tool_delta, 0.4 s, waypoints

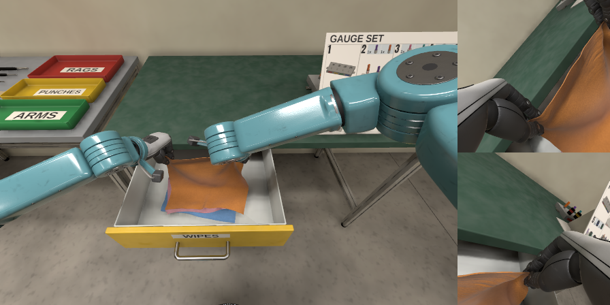R 39 445 367, 0 99 11, 57 -9 82, 0, tips 13 46 124, 22 51 126, 4 46 122. L -180 449 364, 1 99 16, -25 16 -95, 0, tips 13 -44 124, 23 -50 126, 3 -47 124. Base. Head 0 49. Camera 1312, 0 75 66, 100 0 0

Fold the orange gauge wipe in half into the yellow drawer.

R511513527496502500500t505527486i497478489m500496498 L494484529504499501500t505473486i495521489m502507495
